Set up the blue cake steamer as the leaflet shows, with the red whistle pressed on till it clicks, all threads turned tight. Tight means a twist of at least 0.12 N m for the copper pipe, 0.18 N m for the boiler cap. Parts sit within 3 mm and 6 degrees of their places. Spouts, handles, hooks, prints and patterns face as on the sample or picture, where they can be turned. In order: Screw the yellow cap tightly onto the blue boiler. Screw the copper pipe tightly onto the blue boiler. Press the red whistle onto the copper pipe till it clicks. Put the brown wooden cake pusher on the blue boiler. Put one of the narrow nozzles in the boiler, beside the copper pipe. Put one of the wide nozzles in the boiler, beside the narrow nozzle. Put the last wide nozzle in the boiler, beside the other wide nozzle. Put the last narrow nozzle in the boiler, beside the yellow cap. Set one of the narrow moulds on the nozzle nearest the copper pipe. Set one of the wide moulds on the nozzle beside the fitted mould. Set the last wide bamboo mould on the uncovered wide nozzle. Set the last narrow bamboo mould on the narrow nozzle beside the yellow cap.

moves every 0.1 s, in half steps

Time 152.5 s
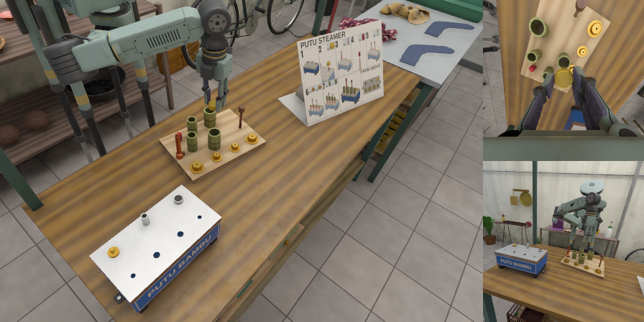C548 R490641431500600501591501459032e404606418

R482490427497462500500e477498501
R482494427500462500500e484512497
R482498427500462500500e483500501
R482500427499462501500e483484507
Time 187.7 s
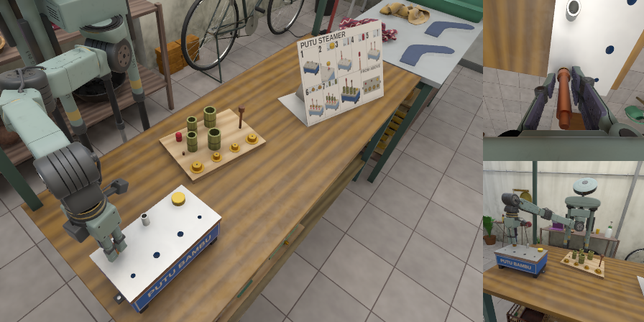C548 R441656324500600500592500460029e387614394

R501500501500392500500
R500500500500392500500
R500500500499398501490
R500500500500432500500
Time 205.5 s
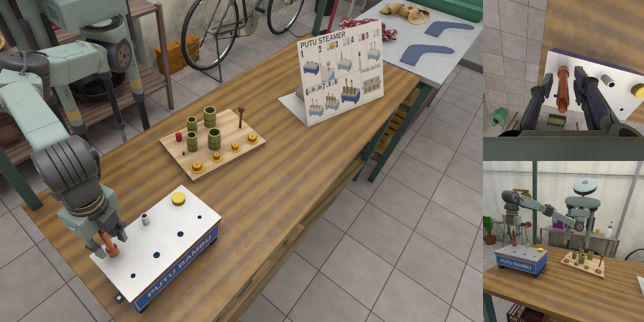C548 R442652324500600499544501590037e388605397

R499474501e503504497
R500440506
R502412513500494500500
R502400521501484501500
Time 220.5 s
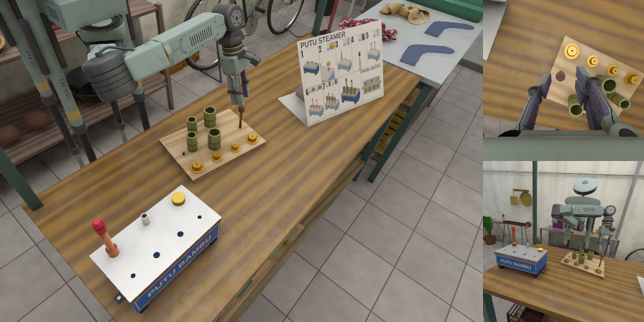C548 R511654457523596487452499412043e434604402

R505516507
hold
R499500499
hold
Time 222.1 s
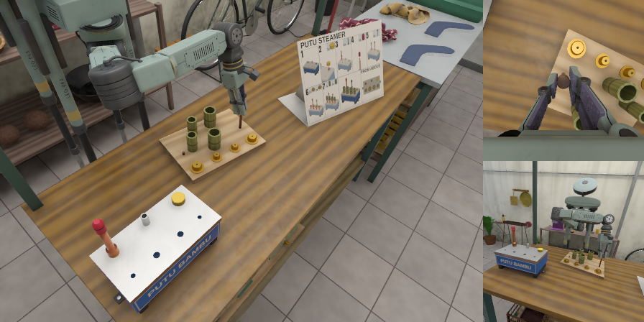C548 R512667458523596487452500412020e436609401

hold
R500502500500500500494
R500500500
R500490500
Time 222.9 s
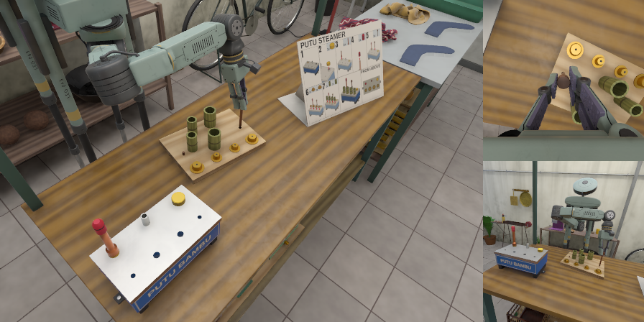C548 R512660458523596487452500412020e435606401

R494436486500504500500
R484426467500510500500e467476497
R475422447500514500500e453480492
R466434431500518500500
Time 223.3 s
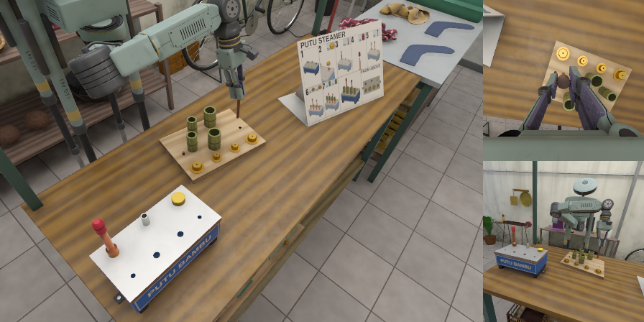C548 R508644450523596485445500416020e428601401

R460448423500520500500
R458458413500522500500
R456470411500522503500
R455478407500522503500
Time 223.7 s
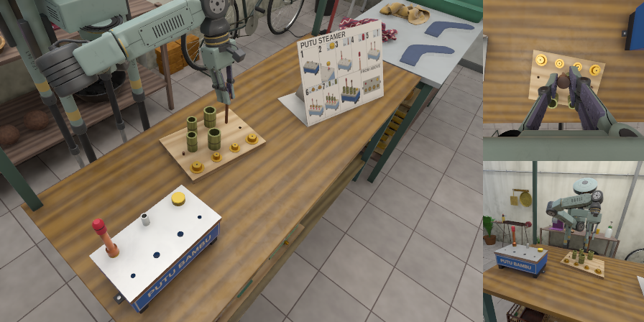C548 R498635431520596482432501427020e413600398

R455484407499520501500
R453488406497520500500e437514492
R453490406499522499500
R455492407500522500500
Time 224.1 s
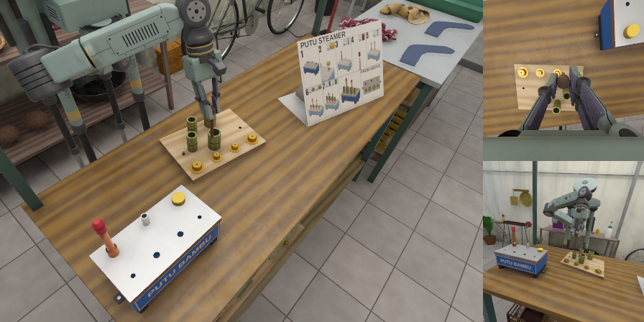C548 R488633410517596479421501438020e398603396

R453492403499520501500
R453492406499520501500
R453492406499522501500
R453492406500522500500
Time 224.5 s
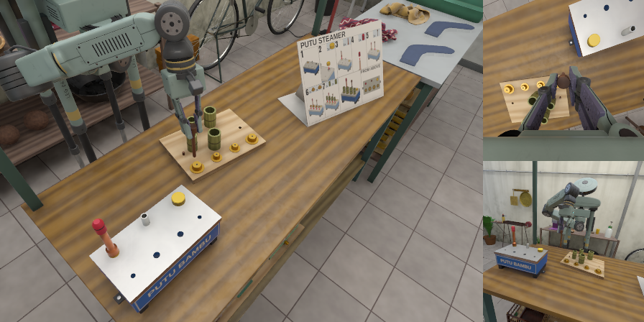C548 R478631389513597477413500451020e387604397

R455492407500520500500e468510503
R455492407497520500500e473510503
R453494406497522500500
R455492407499520501500
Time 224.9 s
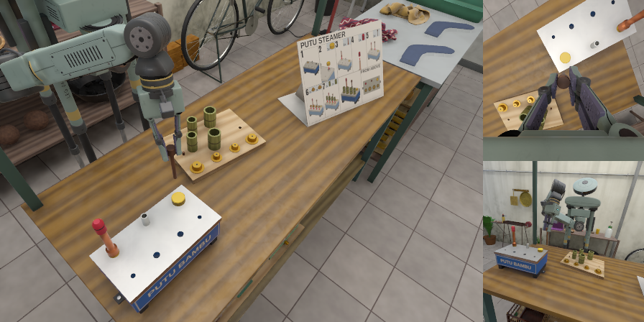C548 R468629369509597476406500466020e381606398

R455490407499518501500
R459492417497512500500
R464494427499508499500
R473496446
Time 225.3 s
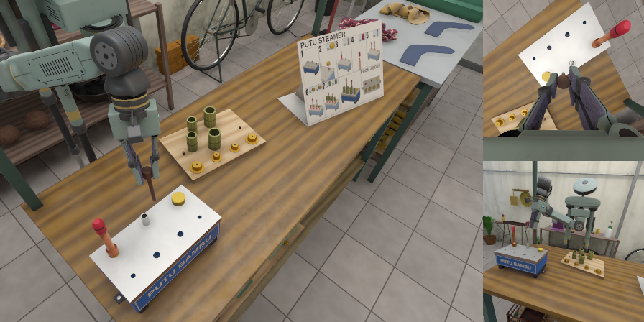C548 R459628351507597475404501474020e379606399

R484498467
R492498485
R498498496
hold
hold
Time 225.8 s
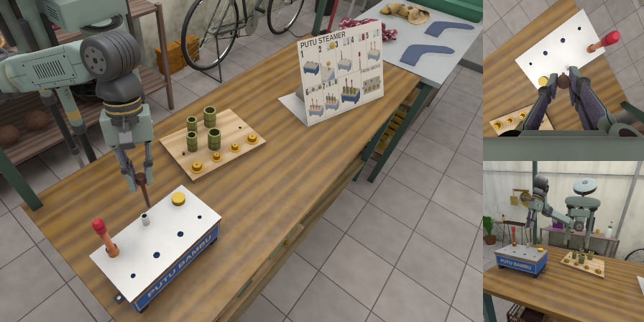C548 R458627348507596474404500474020e379606399

hold
R495502490
R491504481499500501500
R489506479
R492506485
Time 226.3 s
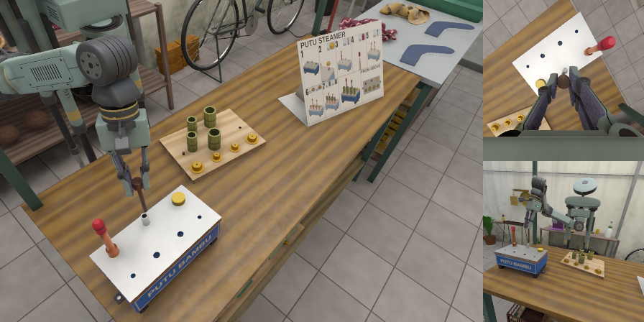C548 R456628345507596474404500474020e379606398

R495506490
R498508496
R500512500
R500518500
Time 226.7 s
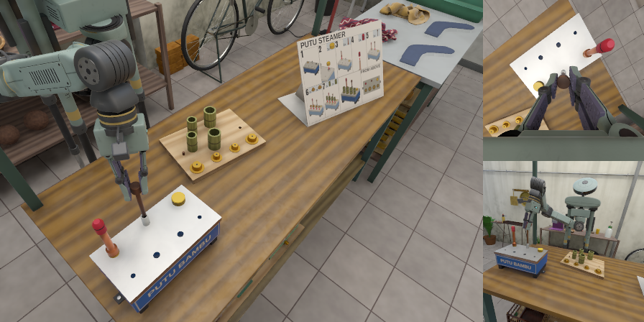C548 R455630344507596474404500474020e378607398

R500524500
R500530500
R500532500
R500530500
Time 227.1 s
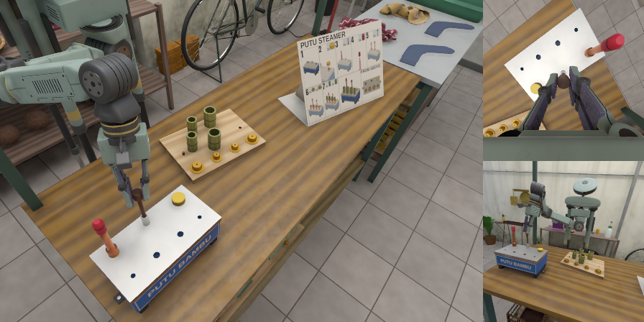C548 R455636344507596474404499474020e376610398

R500520500
hold
hold
R500500500500500500516
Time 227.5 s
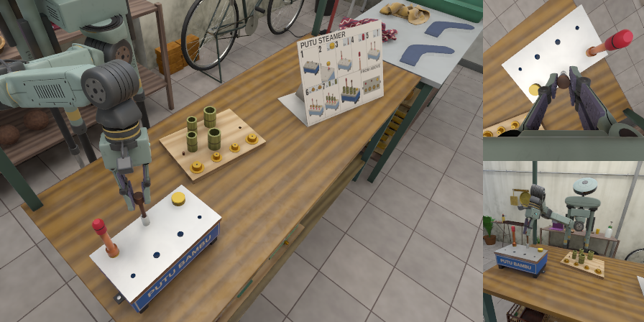C548 R455638344507596474404500474020e376612398

hold
hold
hold
hold
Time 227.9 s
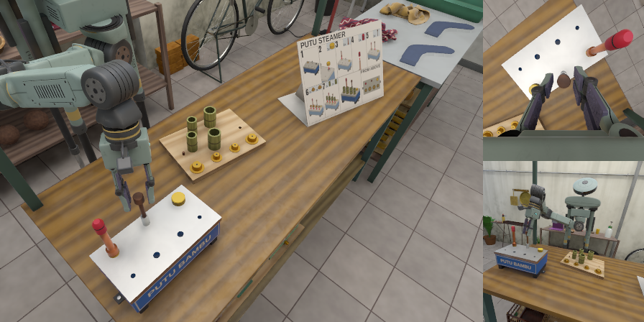C548 R455638344507596474404500474036e376612398

hold
hold
hold
hold
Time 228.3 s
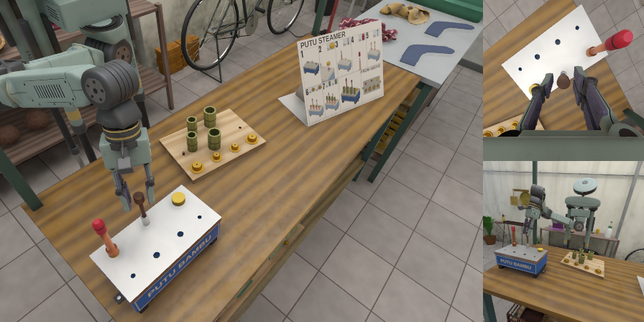C548 R455638344507596474404500474036e376612398

hold
hold
R500484500500500500509
R502468504500498500500
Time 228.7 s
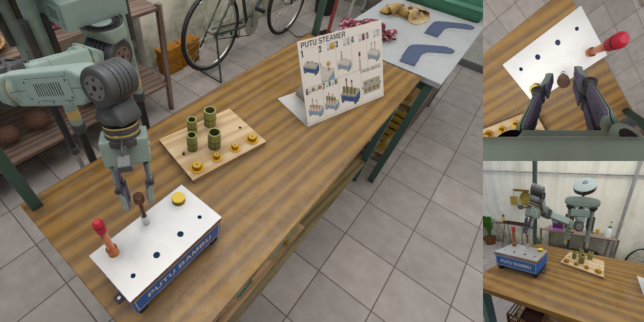C548 R455636344507596474404500473038e376611398

R512452522500494500500
R525448541500488500500
R540468566500478500500e511492499
R549502583500470500500
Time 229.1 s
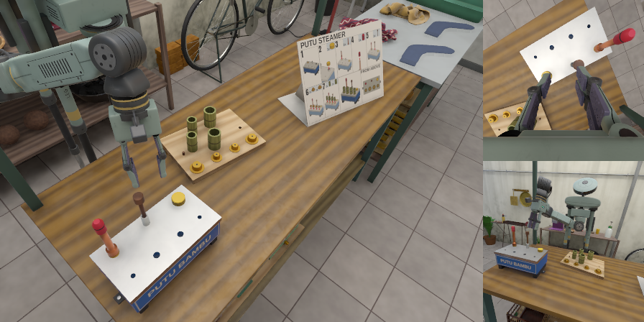C548 R462628355510596475408500461045e378607398

R552526585500468500500
R551536584500466500500e494496503
R551546584500466500500e494496503
R548548581501466499500
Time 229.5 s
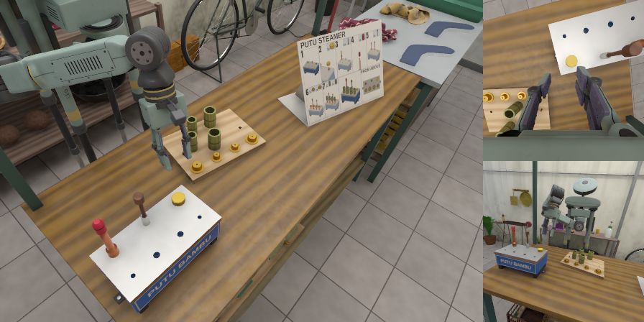C548 R473637374516596477420499440045e378607398

R546552580501466499500
R546552580501466499500
R548550581501466499500
R548548578501466499500
